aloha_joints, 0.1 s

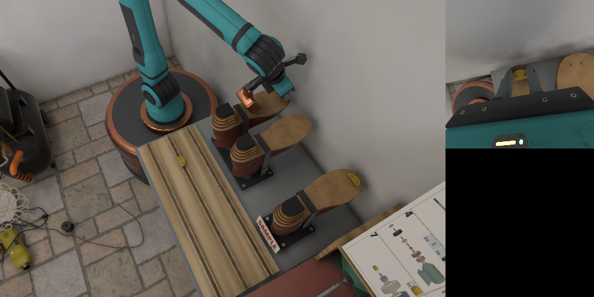R joints -12 -7 111 27 67 103, 583 205 944, 8 45 -89, 99 -17 0, 28. Camera 982 -348 1707, -40 31 -86, 61 79 0
[-0.206, -0.124, 1.943, 0.473, 1.177, 1.797, 0.25]

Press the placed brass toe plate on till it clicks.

[-0.207, -0.127, 1.941, 0.467, 1.180, 1.800, 0.25]
